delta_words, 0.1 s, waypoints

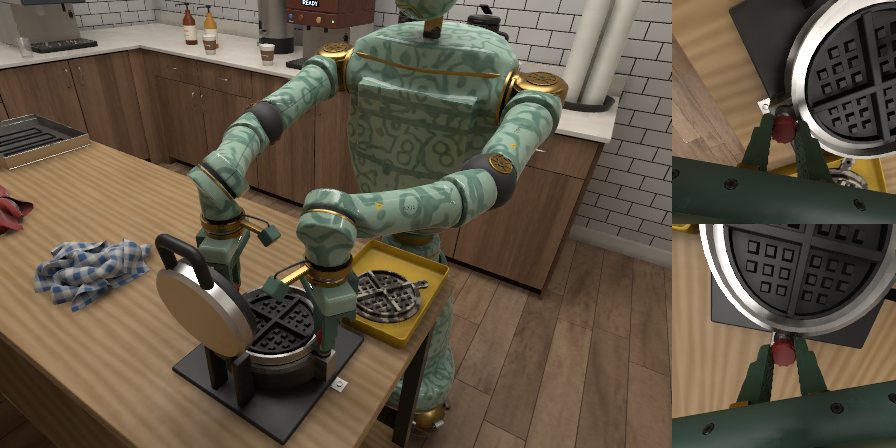R -166 502 579, 0 100 0, -13 0 -99, 23. L 2 503 472, -1 100 -1, -38 1 92, 23. Base. Camera 604, 2 53 85, 100 -4 0

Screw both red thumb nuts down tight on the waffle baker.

R down 2 tipaway 1 cw 17 close 23 L away 2 cw 17 tipright 1 close 23 B500500500
